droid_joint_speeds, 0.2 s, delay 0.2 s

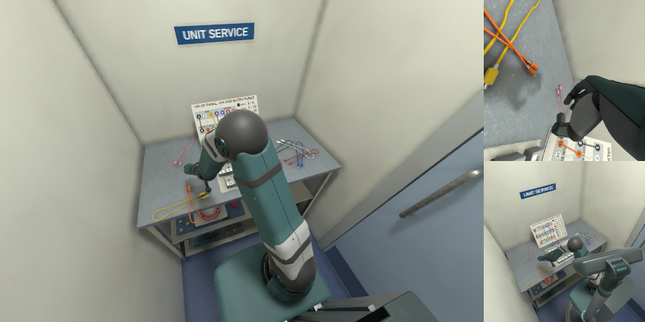R joints -21 29 123 -26 -57, 600 189 99, 62 -30 -72, 44 90 1, 12, tips 17 28 107, 17 66 108, 6 43 74. Torso joints 639. Base. Head -19 47. Camera 15 147 740, 65 -22 -73, -32 -95 0

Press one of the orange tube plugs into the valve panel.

[-0.13, 0.26, -0.16, -0.08, -0.01, 0.88, 0.000, 0.000, 0.000, 0.000, 0.000, 0.000, 0.000, 0.000, 0.000, 0.000, 0.000, 0.000, 0.00, 0.00, 0.00]
